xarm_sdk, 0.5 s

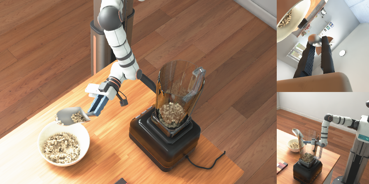R 364 -547 194, 32 -94 -13, 84 22 49, 21. Camera 1046 -1168 1661, -36 45 -82, 71 70 8
arm.set_servo_cartesian([363.8, -546.7, 193.9, 104.8, 59.4, 31.7])
arm.set_gripper_position(184)

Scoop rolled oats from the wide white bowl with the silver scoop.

arm.set_servo_cartesian([366.4, -545.5, 192.7, 107.0, 58.0, 32.6])
arm.set_gripper_position(0)
